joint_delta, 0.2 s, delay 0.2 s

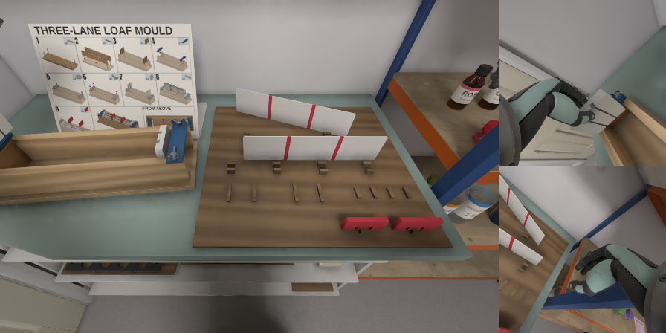R joints 124 106 -93 111 116 -88 67, 480 -399 282, 0 0 -100, 99 -17 0, 21, tips 13 22 105, 20 56 105, 6 56 105. L joints 104 85 -88 79 115 -133 151, 525 541 224, -3 10 -99, 5 -99 -10, 11, tips 13 -28 105, 17 -52 105, 4 -52 105. Torso joints 210. Base. Head 0 40. Camera 163 0 468, 65 0 -76, 0 -100 0

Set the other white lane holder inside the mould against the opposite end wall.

R500501500500500499500500t500499500i500500500m500500500 L461507498498464544492489t501488497i500507498m500504498 B500500500 E500500
